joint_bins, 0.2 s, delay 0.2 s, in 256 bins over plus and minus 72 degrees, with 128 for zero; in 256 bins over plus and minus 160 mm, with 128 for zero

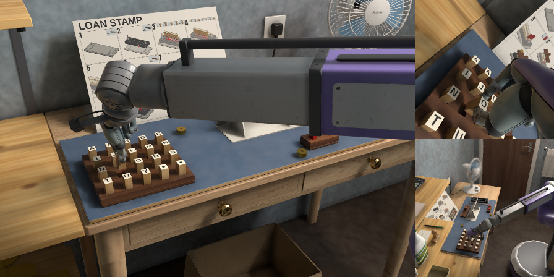R joints -47 82 196 -34 -62 51, 619 487 83, 1 -14 -99, 100 7 0, 0, tips 15 36 121, 16 63 122, 7 32 74, -8 28 68, -16 30 59. Torso joints 635. Base. Camera -160 612 566, 80 -33 -50, -38 -93 1

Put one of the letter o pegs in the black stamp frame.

136 128 102 138 136 106 0 128 128 128 128 128 128 128 128 127 128 128 127 128 128 128 128 128 128 128
